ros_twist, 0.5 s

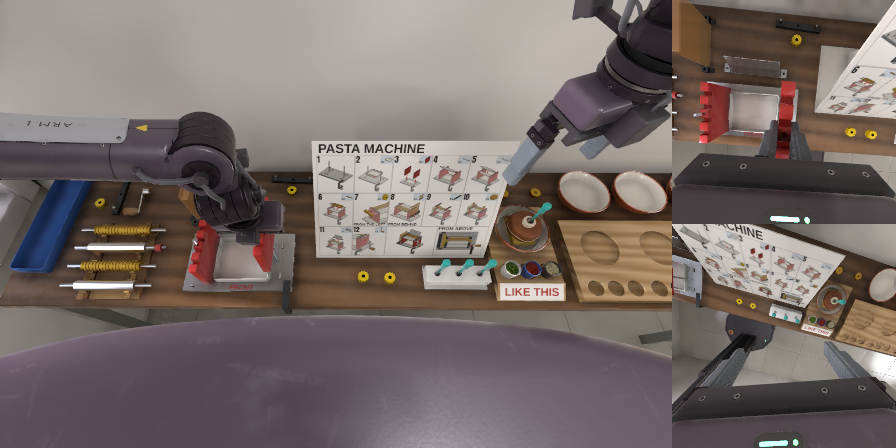R 376 -278 438, 0 0 -100, 34 -94 0, 110. L 397 144 199, 26 0 -97, -1 -100 0, 16. Base. Head 0 63. Camera 119 -1 768, 45 0 -89, 0 -100 0

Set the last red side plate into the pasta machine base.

right_twist: {linear: {x: 0.001, y: 0.000, z: 0.000}, angular: {x: 0.00, y: 0.00, z: 0.00}}
right_gripper: {position: 0.110}
left_twist: {linear: {x: 0.001, y: 0.001, z: -0.033}, angular: {x: 0.00, y: -0.01, z: -0.02}}
left_gripper: {position: 0.000}
cmd_vel: {linear: {x: 0.000, y: 0.000}, angular: {z: 0.000}}
head: {pan: 0.00, tilt: 0.00}
